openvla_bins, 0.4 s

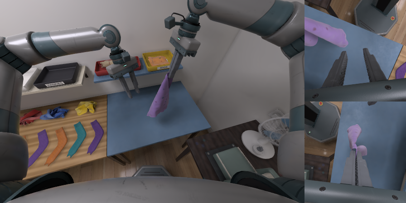R 88 -127 482, -19 66 73, -29 -75 60, 2. L -97 -43 532, 22 76 62, -70 56 -44, 39. Base. Head 0 52. Camera 807, 0 -62 -79

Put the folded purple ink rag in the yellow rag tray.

132 124 127 131 137 123 0 124 139 142 110 121 80 86 128 128 128 128 128
